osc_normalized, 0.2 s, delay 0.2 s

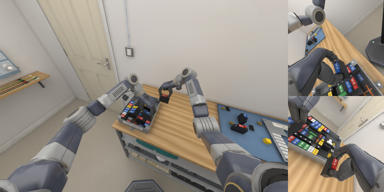R 650 -189 172, 0 -1 -100, 50 86 -1, 38, tips 15 19 124, 24 72 126, 7 72 126, -10 43 56, -22 42 51. L 502 -43 165, 0 0 -100, 50 86 0, 39, tips 15 -18 124, 24 -72 126, 7 -72 125, -10 -43 56, -22 -42 51. Base. Head -3 43. Camera 118 -1 672, 73 -4 -68, -5 -100 0

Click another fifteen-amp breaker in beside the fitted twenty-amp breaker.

[0.001, -0.002, 0.001, 0.000, 0.000, 0.000, 0.49, 0.000, -0.018, 0.000, 0.003, 0.009, 0.000, 0.001, 0.006, 0.000, 0.000, 0.000, 0.000, 0.000, 0.000, 0.000, 0.000, 0.000, 0.000, 0.000, 0.000, 0.000, 0.51, 0.000, -0.038, -0.013, -0.002, 0.021, -0.008, -0.001, 0.021, -0.007, 0.000, 0.000, 0.000, 0.000, 0.000, 0.000, -0.004, 0.046, 0.033, 0.000, 0.000]
